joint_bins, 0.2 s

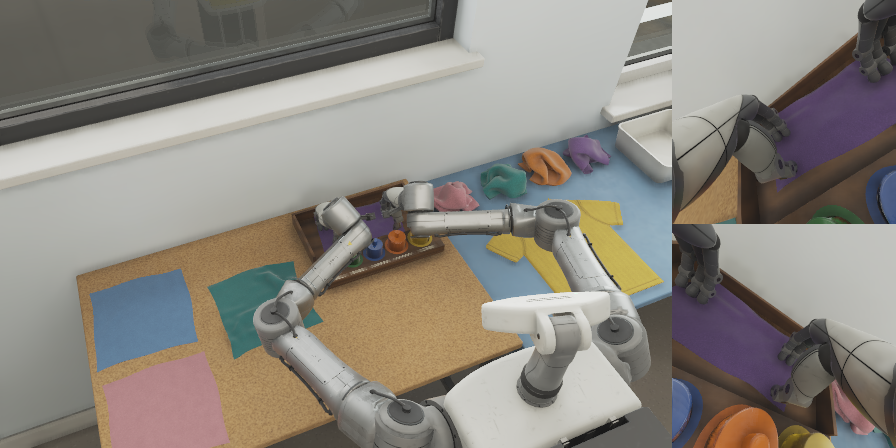R joints 74 38 -74 87 43 -70 77, 794 -91 30, 5 0 -100, 100 -6 5, 42, tips 14 22 134, 25 79 135, 6 80 136, -11 81 132. L joints 70 34 -65 82 42 -69 62, 813 85 28, 5 0 -100, -100 6 -5, 41, tips 14 -22 134, 25 -80 136, 6 -80 135, -11 -81 132. Torso joints 563. Base. Camera -304 501 1338, 64 -24 -73, -37 -93 -2

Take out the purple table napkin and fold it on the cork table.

128 128 128 128 128 128 128 103 128 128 128 128 128 128 128 128 128 128 128 128 128 128 128 128 128 129 128 101 128 128 128 128 128 128 128 128 128 128 128 128 128 128 128 128
